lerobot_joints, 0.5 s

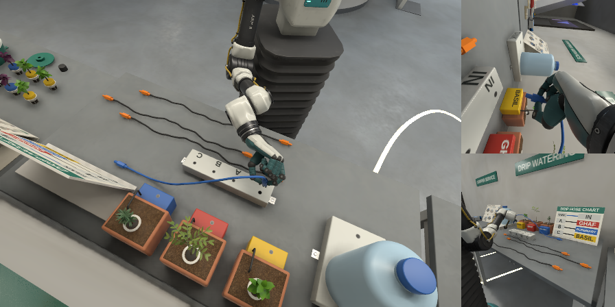R joints 10 8 107 36 -42 -82, 596 -222 130, 84 -23 -50, 40 87 28, 3, tips 15 33 107, 18 58 107, 7 45 63, -10 43 56, -22 42 51. Torso joints 365. Base. Camera 840 -390 681, -54 13 -83, 10 99 9
{"j1.pos": 9.8, "j2.pos": 8.0, "j3.pos": 106.8, "j4.pos": 35.6, "j5.pos": -42.0, "j6.pos": -82.2, "grip.pos": 3, "thumb_x.pos": 14.9, "thumb_y.pos": 33.2, "thumb_z.pos": 106.7, "index_x.pos": 18.5, "index_y.pos": 57.9, "index_z.pos": 107.2, "middle_x.pos": 6.5, "middle_y.pos": 44.7, "middle_z.pos": 62.8, "ring_x.pos": -10.2, "ring_y.pos": 42.8, "ring_z.pos": 56.1, "little_x.pos": -21.8, "little_y.pos": 41.8, "little_z.pos": 50.7, "t1.pos": 364.7, "forward.pos": 0.0, "left.pos": 0.0, "turn_left.pos": 0.0}

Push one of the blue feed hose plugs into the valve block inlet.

{"j1.pos": 7.5, "j2.pos": 12.0, "j3.pos": 106.1, "j4.pos": 50.1, "j5.pos": -41.7, "j6.pos": -109.3, "grip.pos": 0, "thumb_x.pos": 17.1, "thumb_y.pos": 48.0, "thumb_z.pos": 97.8, "index_x.pos": 21.3, "index_y.pos": 43.9, "index_z.pos": 99.3, "middle_x.pos": 6.5, "middle_y.pos": 44.2, "middle_z.pos": 63.4, "ring_x.pos": -10.6, "ring_y.pos": 42.3, "ring_z.pos": 55.9, "little_x.pos": -21.3, "little_y.pos": 41.4, "little_z.pos": 51.0, "t1.pos": 364.7, "forward.pos": 0.0, "left.pos": -0.1, "turn_left.pos": 0.0}
